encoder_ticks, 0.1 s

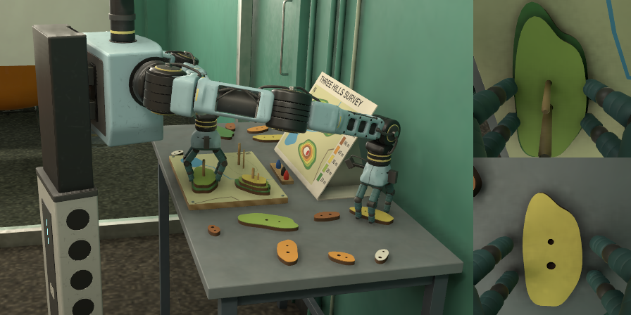R joints 84 39 -104 49 98 -73 -14, 593 -361 837, 0 0 -100, 92 40 0, 67, tips 18 -42 131, 19 41 131, -19 42 131, -19 -41 131. L joints 75 18 -97 122 72 -88 -96, 276 -10 862, -1 -1 -100, 93 -37 -1, 55, tips 19 34 130, 19 -37 131, -19 -38 131, -19 35 131. Torso joints 687. Base. Camera -439 -1538 1521, 44 83 -34, 89 -46 3
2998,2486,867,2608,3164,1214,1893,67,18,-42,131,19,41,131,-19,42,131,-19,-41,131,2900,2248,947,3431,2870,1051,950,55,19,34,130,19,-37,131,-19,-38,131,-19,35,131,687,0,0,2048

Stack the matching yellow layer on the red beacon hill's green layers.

2990,2483,868,2600,3163,1221,1889,67,18,-41,131,19,42,131,-19,41,131,-19,-42,131,2900,2248,947,3429,2871,1052,948,40,18,8,123,20,8,113,-18,7,114,-18,-9,113,687,0,0,2048
